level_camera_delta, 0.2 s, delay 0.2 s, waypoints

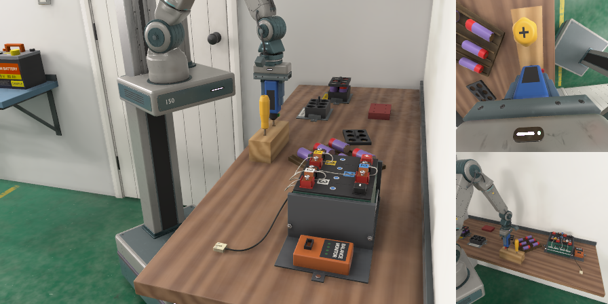R 119 428 1371, 0 100 0, -91 0 40, 42. Base. Camera 583, -2 40 92, 100 6 0

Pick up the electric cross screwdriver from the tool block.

R499472500500500500490 B500500500
